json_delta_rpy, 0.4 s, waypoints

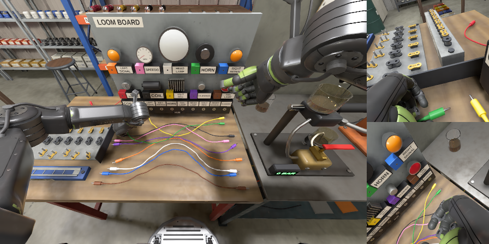R 420 -113 318, 35 74 -57, 50 -66 -56, 11, tips 18 28 106, 17 65 107, 6 44 74, -10 40 66, -21 39 60. L 539 278 14, 39 5 -92, 16 -99 1, 11, tips 17 -28 106, 18 -65 108, 6 -43 75, -10 -40 66, -22 -39 60. Base. Head 0 47. Camera 103 0 529, 68 0 -73, 0 -100 0

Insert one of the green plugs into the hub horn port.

{"right": {"position": {"x": -0.1, "y": 0.1, "z": 0.0}, "thumb": {"thumb_x": 0.1, "thumb_y": -0.1, "thumb_z": 0.0}, "index": {"index_x": -0.5, "index_y": 0.1, "index_z": 0.0}, "middle": {"middle_x": 0.0, "middle_y": 0.0, "middle_z": 0.1}, "ring": {"ring_x": -0.1, "ring_y": 0.0, "ring_z": 0.1}, "little": {"little_x": 0.3, "little_y": 0.0, "little_z": 0.6}}, "left": {"position": {"x": 6.5, "y": 7.9, "z": -4.6}, "rotation": {"roll": 0.0, "pitch": 0.1, "yaw": -1.8}, "thumb": {"thumb_x": -0.1, "thumb_y": 0.2, "thumb_z": 0.1}, "index": {"index_x": -0.2, "index_y": -0.2, "index_z": 0.3}, "middle": {"middle_x": 0.0, "middle_y": 0.0, "middle_z": 0.1}, "ring": {"ring_x": -0.1, "ring_y": -0.5, "ring_z": -0.2}, "little": {"little_x": 0.6, "little_y": 0.0, "little_z": 0.5}}, "base": {"forward": -0.1, "left": -0.2, "turn_left": 0.0}, "head": {"pan": 0.1, "tilt": 0.0}}
